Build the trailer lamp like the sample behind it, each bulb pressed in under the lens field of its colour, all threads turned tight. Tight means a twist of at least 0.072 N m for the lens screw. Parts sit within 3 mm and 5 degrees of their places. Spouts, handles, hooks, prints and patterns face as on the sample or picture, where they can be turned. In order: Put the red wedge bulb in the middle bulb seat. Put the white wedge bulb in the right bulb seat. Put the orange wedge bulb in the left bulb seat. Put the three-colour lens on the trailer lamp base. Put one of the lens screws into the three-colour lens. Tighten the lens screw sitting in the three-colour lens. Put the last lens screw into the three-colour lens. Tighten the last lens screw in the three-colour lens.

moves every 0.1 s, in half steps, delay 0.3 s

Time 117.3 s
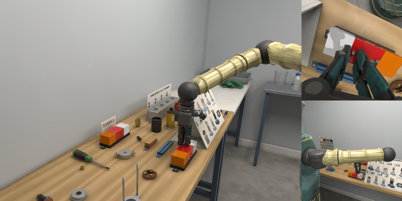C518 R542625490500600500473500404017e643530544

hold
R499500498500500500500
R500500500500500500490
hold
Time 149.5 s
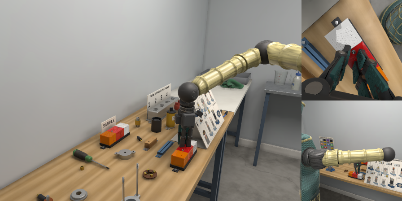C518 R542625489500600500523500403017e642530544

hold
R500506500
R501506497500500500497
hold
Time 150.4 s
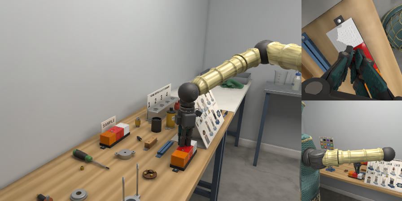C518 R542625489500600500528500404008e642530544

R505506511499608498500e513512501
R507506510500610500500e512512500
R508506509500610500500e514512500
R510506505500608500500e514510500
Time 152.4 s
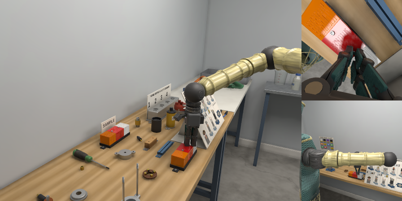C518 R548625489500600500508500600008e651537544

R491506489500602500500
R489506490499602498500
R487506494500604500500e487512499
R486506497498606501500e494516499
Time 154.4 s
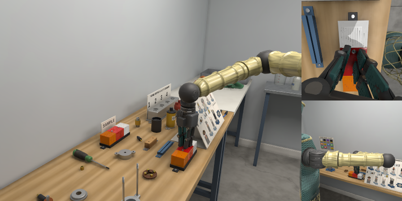C518 R543625487500600500571500429018e646542544

R514450488524450489540e471480500
R517450489529438486540
R517454489532432486526
R517456489534434490521
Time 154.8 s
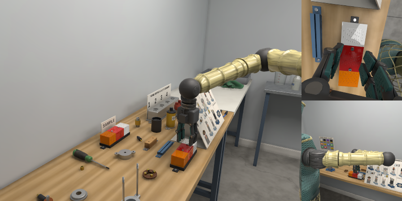C518 R544618486503600507581501442059e643538544

R517462489529444493500
R512468490523454495500
R507482496515474497500e493494500
R502494499506492498500
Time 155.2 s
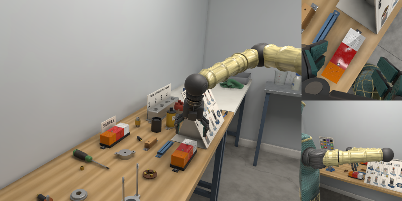C518 R548608484502595531599502487109e636532543

hold
R499500498500500500500
hold
hold
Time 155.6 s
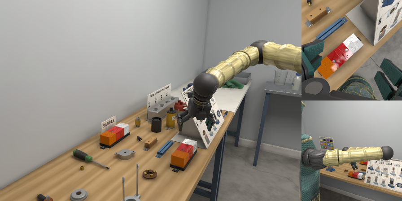C518 R550604483496591542600500509112e635530543

hold
hold
hold
hold
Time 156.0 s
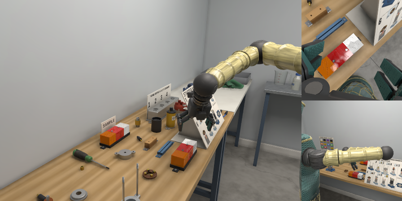C518 R550604483496591542600500509112e635530543

hold
hold
hold
hold
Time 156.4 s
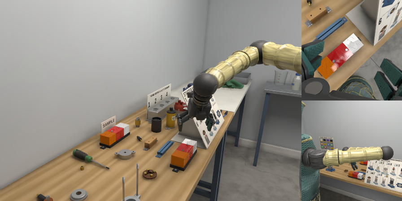C518 R550604483496591542600500509112e635530543

hold
hold
hold
hold
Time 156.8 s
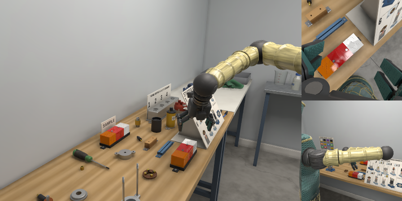C518 R550604483496591542600500509112e635530543

done
